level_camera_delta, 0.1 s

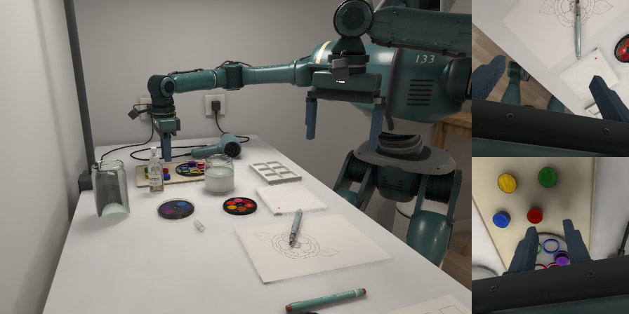R -211 326 983, 0 100 0, -38 0 93, 33. L 197 172 622, 0 100 0, -79 0 62, 110. Base. Camera 379, 0 32 95, 100 0 0

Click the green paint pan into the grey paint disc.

R460501491500500501500 L500500500 B500500500
